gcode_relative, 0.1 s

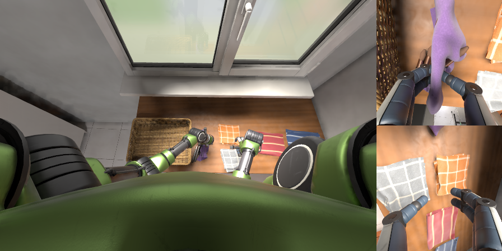R 300 -327 142, 37 -1 -93, 93 0 37, 44, tips 0 -31 145, 12 30 146, -12 30 146. L 325 -118 71, 0 1 -100, 0 -100 -1, 0, tips 0 4 141, 12 -7 144, -12 -9 144. Base. Head 0 69. Camera 88 -1 1054, 36 0 -93, 0 -100 0

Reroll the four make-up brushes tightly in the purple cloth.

T1 G91 G1 X0.0 Y0.0 Z0.0 A0.0 B0.0 C0.0 S44.5
T2 G91 G1 X3.0 Y-0.8 Z-4.0
